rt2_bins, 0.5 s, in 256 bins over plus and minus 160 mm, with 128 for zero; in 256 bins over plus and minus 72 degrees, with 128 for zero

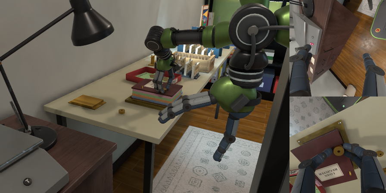R 289 -368 891, -1 1 -100, 63 77 0, 28, tips 0 -22 145, 12 22 146, -12 23 146. L 233 219 1014, 59 -1 -81, -81 0 -59, 126, tips 0 75 145, 12 -74 147, -12 -74 147. Base. Camera 306 674 1286, 6 -92 -39, -100 -8 3

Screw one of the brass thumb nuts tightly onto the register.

0 130 128 128 128 128 227 211 128 132 129 128 123 129 128 123 129 128 128 128 128 128 128 0 128 128 128 128 128 128 128 128 128 128 128 128
